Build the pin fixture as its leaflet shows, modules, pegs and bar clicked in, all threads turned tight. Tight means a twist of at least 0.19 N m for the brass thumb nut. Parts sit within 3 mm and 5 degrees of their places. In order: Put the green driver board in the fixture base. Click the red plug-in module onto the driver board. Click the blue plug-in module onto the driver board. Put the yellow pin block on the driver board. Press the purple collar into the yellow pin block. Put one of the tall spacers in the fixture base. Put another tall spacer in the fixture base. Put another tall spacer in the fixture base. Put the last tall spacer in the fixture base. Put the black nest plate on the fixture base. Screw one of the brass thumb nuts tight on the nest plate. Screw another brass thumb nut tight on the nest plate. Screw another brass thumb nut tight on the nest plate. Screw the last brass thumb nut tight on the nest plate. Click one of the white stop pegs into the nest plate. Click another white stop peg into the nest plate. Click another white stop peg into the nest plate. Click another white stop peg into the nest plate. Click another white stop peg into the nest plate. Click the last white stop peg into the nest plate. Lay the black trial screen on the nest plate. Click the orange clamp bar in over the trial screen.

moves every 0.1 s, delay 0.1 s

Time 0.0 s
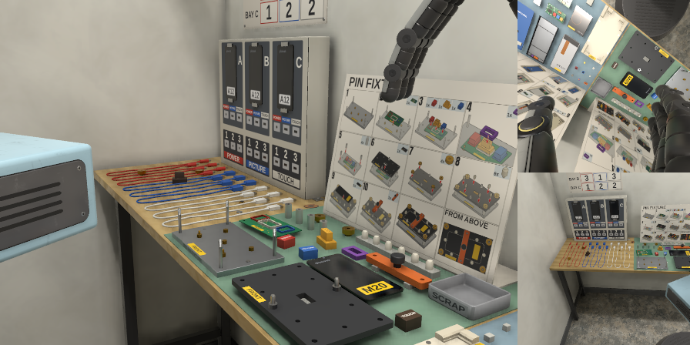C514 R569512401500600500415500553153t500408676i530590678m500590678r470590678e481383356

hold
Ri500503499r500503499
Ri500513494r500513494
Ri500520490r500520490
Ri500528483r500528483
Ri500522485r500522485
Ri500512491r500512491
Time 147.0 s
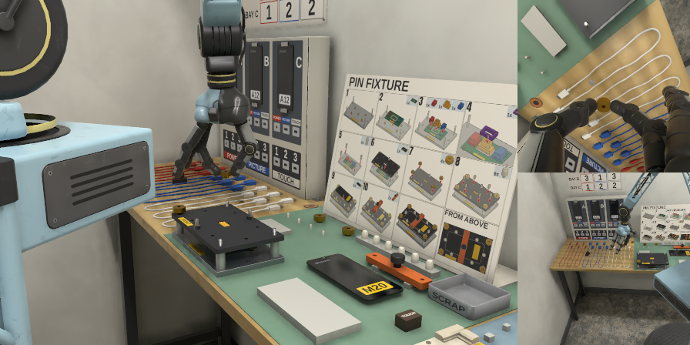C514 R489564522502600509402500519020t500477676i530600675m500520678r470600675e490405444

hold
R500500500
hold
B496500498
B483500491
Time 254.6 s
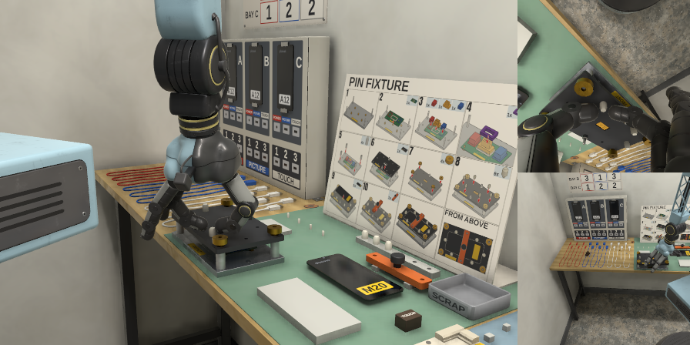C514 R487574452506597524404499528014t500480658i530604672m500517660r470604671e474394412

R502486500i500513490r500511491
R514486501500502500500i500509492r500508494
R529488503500503501500i500506495r500504497
R542493505499504501500t500501500r500503498
R550496506498505501500
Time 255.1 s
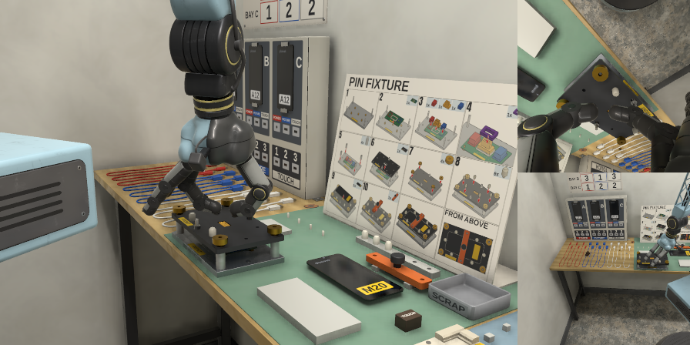C514 R495567453506597524405499531015t500480658i530624657m500518660r470622659e475390403

R552499507499506501500r500502498
R554500506499506501500e528511490
R553500505499506501500e525512493
R552500506499506501500r500501500e524512494
R553500506499505501500
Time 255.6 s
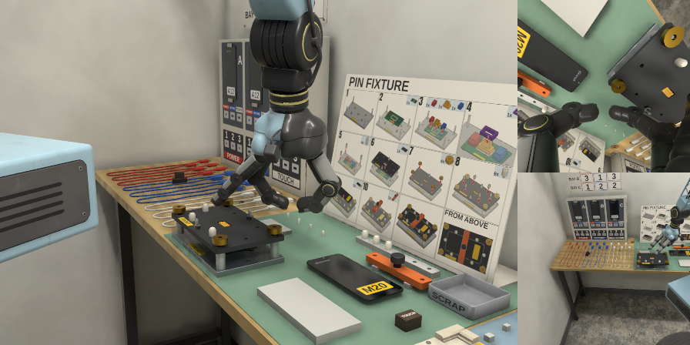C514 R524566456506598520409497541014t500481658i530625657m500518660r470624657e491395396

R554500506499505500500
R553501506499506500500
R552504506499506500500
R550511505499505501500
R545518505499505501500
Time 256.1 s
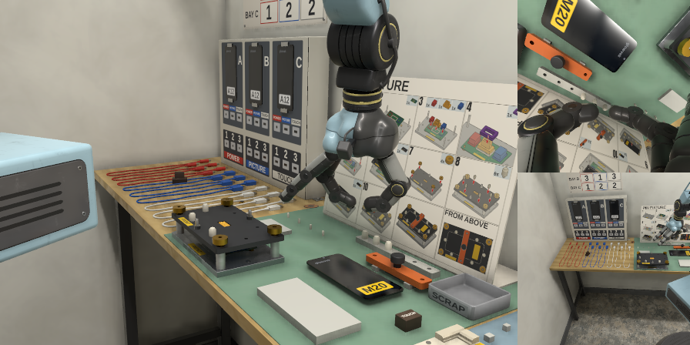C514 R549567458506598518413497549014t500481658i530625657m500518660r470625657e504404394

R529521503500504500500
R512520501500503499500
R502512500
hold
hold
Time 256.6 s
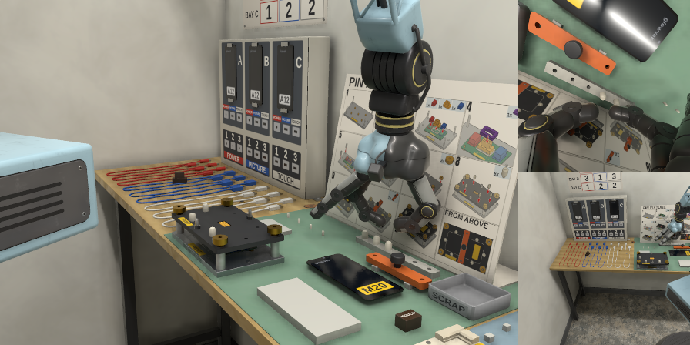C514 R563576460506598516416496555014t500481658i530625657m500518660r470625657e514414397

hold
R500507500
R500515500
R500517500
R500514500
